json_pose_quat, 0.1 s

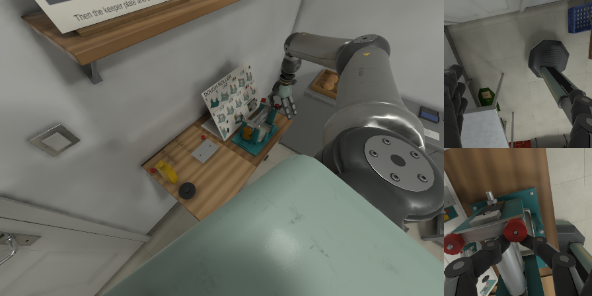R 477 -662 173, 0 1 -100, -100 -8 0, 9, tips 0 -19 145, 23 104 128, 0 8 147, -23 102 130. L 293 473 576, 0 -2 -100, 0 -100 2, 126, tips 0 76 145, 23 -74 147, 0 -74 147, -23 -74 147. Base. Head -36 56. Camera 109 -37 765, 45 -33 -83, -59 -81 0
{"right": {"position": [0.477, -0.662, 0.173], "rotation": [0.002, -0.734, 0.679, 0.003], "gripper": 0.009, "thumb": [0.000, -0.019, 0.145], "index": [0.023, 0.104, 0.128], "middle": [0.000, 0.008, 0.147], "ring": [-0.023, 0.102, 0.130]}, "left": {"position": [0.293, 0.473, 0.576], "rotation": [0.010, 1.000, 0.002, -0.001], "gripper": 0.126, "thumb": [0.000, 0.076, 0.145], "index": [0.023, -0.074, 0.147], "middle": [0.000, -0.074, 0.147], "ring": [-0.023, -0.074, 0.147]}, "base": [0.000, 0.000, 0.000], "head": [-0.626, 0.982]}

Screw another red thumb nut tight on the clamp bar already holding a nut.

{"right": {"position": [0.479, -0.673, 0.174], "rotation": [-0.001, -0.553, 0.833, -0.005], "gripper": 0.001, "thumb": [0.000, -0.021, 0.146], "middle": [0.000, 0.004, 0.146], "ring": [-0.023, 0.103, 0.128]}, "left": {"position": [0.294, 0.470, 0.577], "rotation": [0.009, 1.000, 0.002, -0.001]}, "head": [-0.623, 0.981]}
